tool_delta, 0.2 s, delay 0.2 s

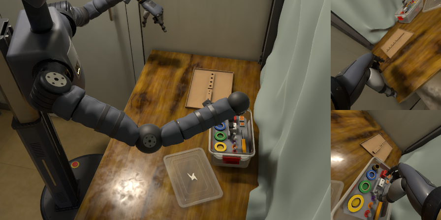R 218 966 877, 7 100 -1, 12 1 99, 45, tips 15 6 124, 15 87 125, 6 44 74, -10 40 66, -21 39 60. L -85 900 1446, 0 100 0, -90 0 44, 71, tips 15 12 123, 15 -104 124, 6 -43 75, -10 -40 66, -21 -39 60. Base. Camera 1123, -3 72 70, 100 4 0

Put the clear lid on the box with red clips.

R502492491501502504509t500494500i500507500m500500500r500500500l500500500 L514489505500502498484t500489502i500507501m500500500r500500500l500500500 B500500500
